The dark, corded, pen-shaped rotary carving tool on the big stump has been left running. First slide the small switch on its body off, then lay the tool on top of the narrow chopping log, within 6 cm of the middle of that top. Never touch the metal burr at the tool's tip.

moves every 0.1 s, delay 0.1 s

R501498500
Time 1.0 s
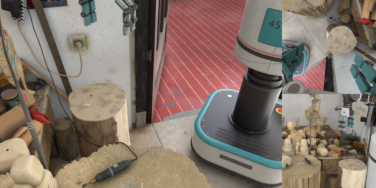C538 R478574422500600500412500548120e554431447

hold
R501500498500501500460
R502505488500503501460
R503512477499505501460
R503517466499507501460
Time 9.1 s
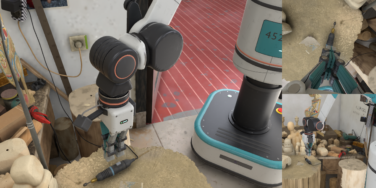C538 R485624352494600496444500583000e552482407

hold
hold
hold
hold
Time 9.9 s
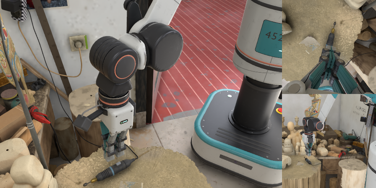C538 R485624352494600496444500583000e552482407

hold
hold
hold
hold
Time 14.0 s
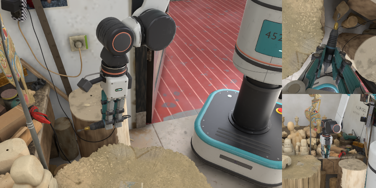C538 R480627387491599496461500592023e544477421

R491500549500508500500
R491500549501508500500
R490500549501507500500
R490500549501507500500
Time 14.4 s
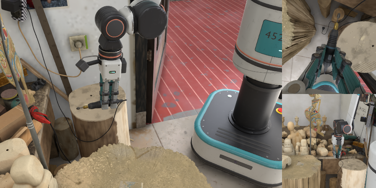C538 R475628409490600497473500596023e538475433

R491502549501508500500
R491508548500508501500
R491516545500507501500
R493522537501507500500
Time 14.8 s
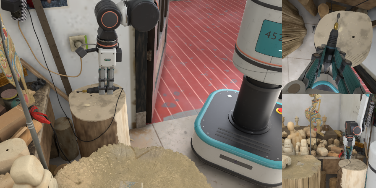C538 R470631431490599498484500599023e534477445

R495526526501507500500
R497525517500505500500
R499520511500503500500
R500512506
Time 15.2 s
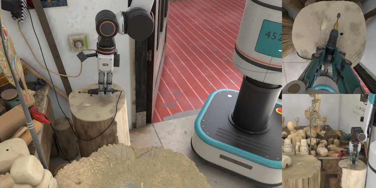C538 R467643442490600499493500600023e529487452

hold
hold
hold
hold
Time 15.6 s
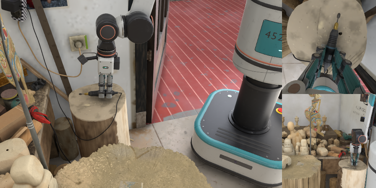C538 R467645443490600500494500600023e528491453

hold
R500500500
R500502500
R501502500
R501501500
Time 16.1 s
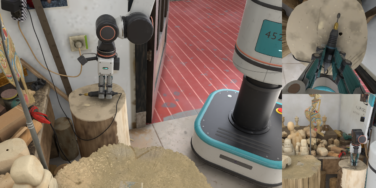C538 R467646443490600500494500600023e528492453

R501502500
R501503500
R500503500
R500503501
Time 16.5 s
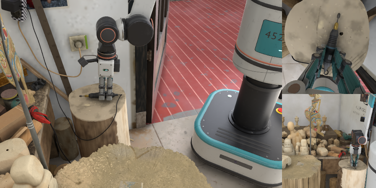C538 R467648443490600500494500600023e528493453

R501498500
hold
hold
hold
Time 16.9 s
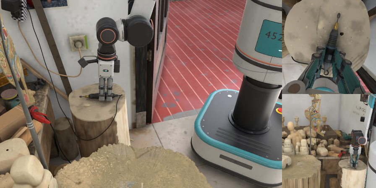C538 R467648443490600500494500600023e528494453

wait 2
R500498501500500500540
R500498501500500500540
R501498501500500501540
R501498500500500501534
hold
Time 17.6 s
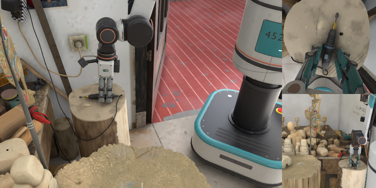C538 R467648443490599500494500600055e528494453

hold
hold
R501492500
R502484500
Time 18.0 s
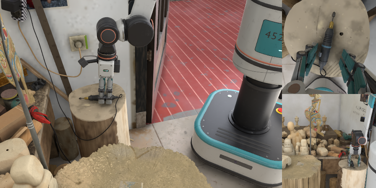C538 R467648443490599500494500600066e528494453

R504473500
R504464501
R504460501
R504461500
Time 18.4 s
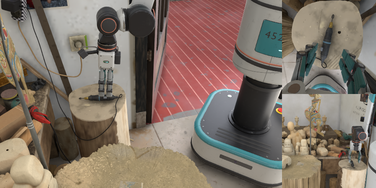C538 R468637443490599500494500600066e530483453

R504465500
R504471500
R503482500
R501493500
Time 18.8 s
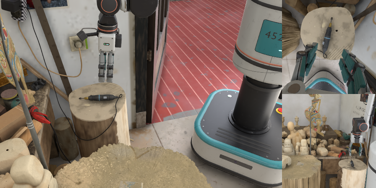C538 R470622443490599500494500600066e534469454

R500498500
hold
hold
hold
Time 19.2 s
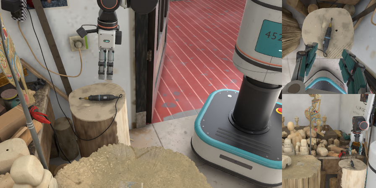C538 R470621443490599500494500600066e535468454

hold
hold
hold
hold
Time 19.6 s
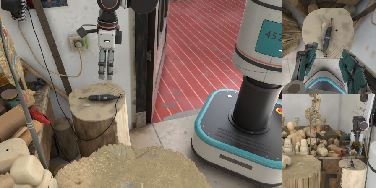C538 R470621443490599500494500600066e535468454

hold
hold
hold
hold
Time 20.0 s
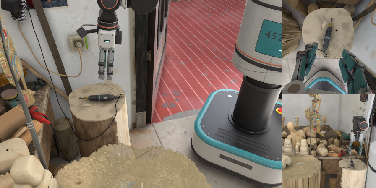C538 R470621443490599500494500600066e535468454

done
